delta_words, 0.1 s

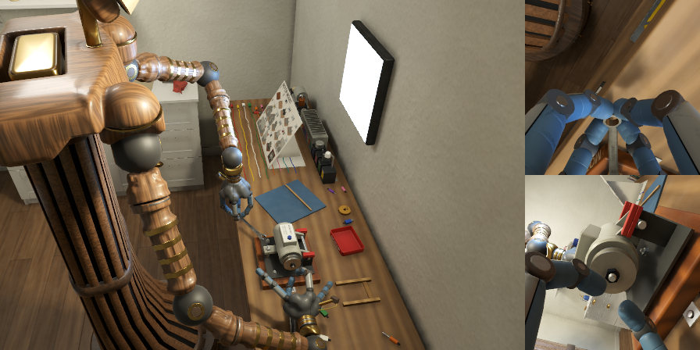R 145 1239 931, -15 -1 99, -42 91 -6, 25, tips 0 -22 163, 146 0 157, 0 23 163, -146 0 158. L -74 1283 1268, 7 99 -9, 5 9 99, 13, tips 0 13 176, 13 2 174, 0 -19 178, -19 1 178. Base. Camera 2166, 2 64 77, 100 -2 0

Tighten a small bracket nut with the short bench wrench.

R right 0 open 1t500499500i500500500m500500500r501500500 L right 5 down 3 near 8 cw 1 close 13t499480487i481497488m491541468r540492468 B500500500
